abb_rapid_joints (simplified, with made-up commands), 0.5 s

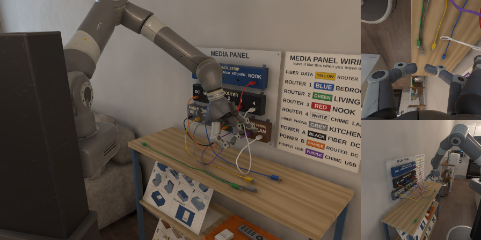R joints -7 51 -63 117 -122 -41 140, 372 -415 165, -13 -32 -94, 87 -49 5, 15, tips 0 -20 158, 30 124 157, 0 18 160, -30 124 157. Torso joints 808. Base. Camera -561 -465 582, 92 23 -33, 23 -97 -3
MoveAbsJ [-6.5,51.0,-63.0,116.6,-122.3,-40.9,139.6], v10, fine, tool0;
g_MoveTo 15.5;
Set_thumb [0.0,-20.5,157.7];
Set_index [30.3,124.2,157.0];
Set_middle [0.0,18.3,160.1];
Set_ring [-30.3,124.4,157.0];
Set_torso [808.4];
Set_base [0.0,0.0,0.0];

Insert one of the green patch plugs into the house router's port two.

MoveAbsJ [2.5,58.0,-49.3,115.6,-114.2,-27.8,128.8], v300, fine, tool0;
Set_thumb [0.0,-20.3,157.8];
Set_index [30.3,124.3,156.9];
Set_middle [0.0,18.5,160.2];
Set_ring [-30.3,124.5,156.9];
Set_torso [806.9];
